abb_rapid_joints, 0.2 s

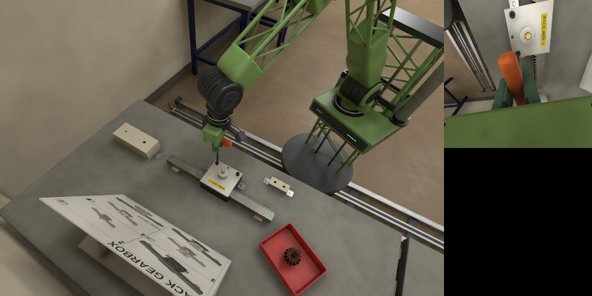R joints 1 31 97 1 51 58, 846 -6 139, 0 1 -100, 85 52 0, 17. Torso joints 537. Base. Camera 1104 368 763, -35 -48 -81, -84 55 4
MoveAbsJ [0.6,31.4,97.3,0.7,51.4,57.6], vmax, fine, tool0;
g_MoveTo 16.8;
Set_torso [537.4];
Set_base [0.0,0.0,0.0];

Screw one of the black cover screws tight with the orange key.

MoveAbsJ [0.6,31.4,97.3,0.6,51.6,37.2], vmax, fine, tool0;
g_MoveTo 0.1;
Set_base [0.0,-0.1,0.0];
